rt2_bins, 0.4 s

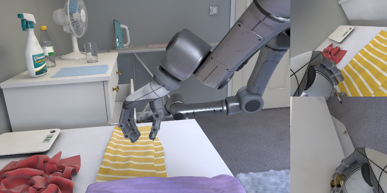R 668 -548 68, 96 14 -22, -6 -71 -70, 17, tips 16 33 133, 25 65 135, 6 68 136, -11 61 132. L 663 116 311, 0 0 -100, -96 28 0, 24, tips 15 -31 135, 25 -70 135, 7 -71 135, -12 -71 131. Base. Camera 677 682 581, -4 -96 -29, -100 6 -6

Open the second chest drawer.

0 95 127 128 128 128 128 249 128 128 128 128 128 128 128 128 128 128 128 128 128 128 128 128 128 128 196 128 128 128 128 128 128 128 128 128 128 128 128 128 128 128
